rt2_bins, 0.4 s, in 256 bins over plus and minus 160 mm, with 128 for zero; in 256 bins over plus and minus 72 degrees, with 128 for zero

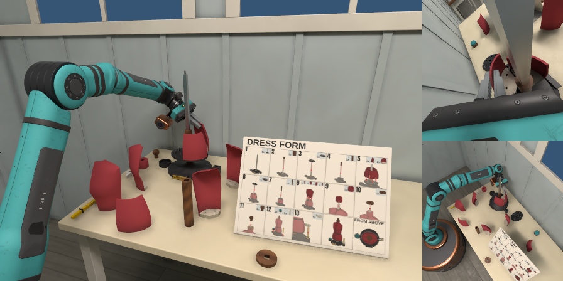R 712 -513 199, -45 -68 -57, -70 67 -25, 7. Base. Camera -428 -456 582, 92 -9 -37, -10 -99 -2

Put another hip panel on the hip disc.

0 127 130 124 128 127 125 255 128 128 128
